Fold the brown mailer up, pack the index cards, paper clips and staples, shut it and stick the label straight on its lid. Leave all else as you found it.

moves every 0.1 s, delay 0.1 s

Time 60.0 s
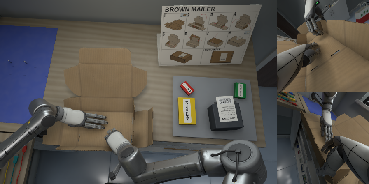C571 R477749275505600494439508579062t512511634i525589635m506589635r489590631e572662253 L435763301508600500401508507038t531394598i529346605m505333609r481344605e359698234

R500507507e485488512 Lm503515515
R501509501t500501501e495502502 Lm503516516
R501510499 Lt500500501m503517516
R501511499t500502500 Lt500499500m503518516
Rt500502500i500502501m500502501 Lt500499499
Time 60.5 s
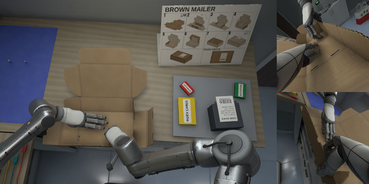C571 R476752278510599488438516577060t512511634i525587635m506587635r489590631e565656259 L435763300508600500401508507038t531393599i529346604m504333609r481344605e359698234

R502510498i500504501m501503501 Lt500501500m504517516
Rt500502500m501504501 Lt499502503
Ri500505501m501505501
Ri501506501m501506501 L489498497499499505500t500501502m505518517
Ri501507502 L473484494499497503500t499502503m505518517
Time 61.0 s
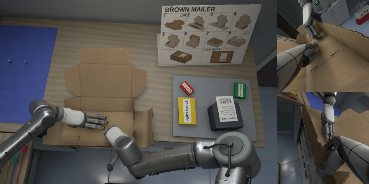C571 R476752279509599489438515577059t512512634i525586635m506587635r489590631e566657259 L435763300508600500401508507038t531394599i529346604m504334610r481344605e360698234

Rm500507501 L459479492500495502500
Ri500508501m500507501 L451484492500493503500m501513510
Ri500509501 L448491492499493503500m498491492
Ri501510501 L448495492499493503500m496485486
Ri501511500 L448497493499493503500m497484486
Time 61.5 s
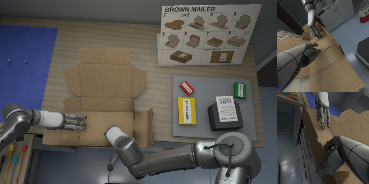C571 R476752279509599489438514577060t512512634i524586636m506590635r489590631e566657258 L411755296506600501400506496033t530395601i529346604m508347622r481344605e344692224

Rm500504501 L448498493499493503500m498492492
Ri501512500 L449498496499493503500
Ri501513500 L452498503499493504500
Rm500503502 L463497518499494504500
Ri502514500 L481497536499497505500
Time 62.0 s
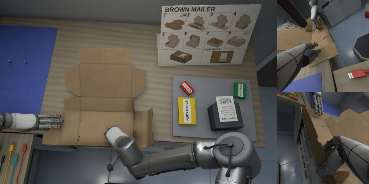C571 R476752278509599489438514577060t512512634i524587635m506591635r489590631e566657259 L384754295500600500402500482039t530395601i529346604m505335611r481344605e332684215

Ri502514500 L495496549499498505500
Ri502515500 L501495554499498505500
L504496553500499505500
Ri502516500 L506497552500499505500
Ri502517500m500502502 L518502540500499504500
